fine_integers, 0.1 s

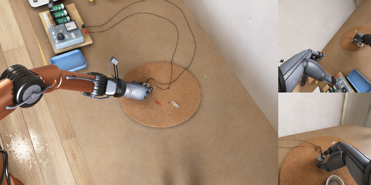R 730 46 23, 60 47 -65, 61 -79 0, 11, tips 14 22 105, 13 54 105, 5 38 53, -8 37 47. L 538 252 323, 0 0 -100, -100 0 0, 81, tips 13 10 103, 18 -89 104, 3 -89 105, -11 -90 102. Camera 333 -896 1304, 22 57 -79, 92 -38 -1
73027,4568,2276,-24887,-8498,-11418,1103,1356,2218,10465,1262,5402,10506,538,3760,5315,-847,3667,4674,53847,25165,32324,22206,-22215,-9,8060,1259,1027,10332,1776,-8898,10428,337,-8947,10526,-1057,-9014,10208

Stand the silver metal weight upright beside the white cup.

73075,4573,1826,-24876,-8511,-11431,0,1533,3698,10063,1487,4056,10113,535,3766,5312,-845,3670,4667,53824,25179,32337,22209,-22209,-3,8060,1259,1027,10332,1776,-8898,10428,337,-8947,10526,-1057,-9014,10208
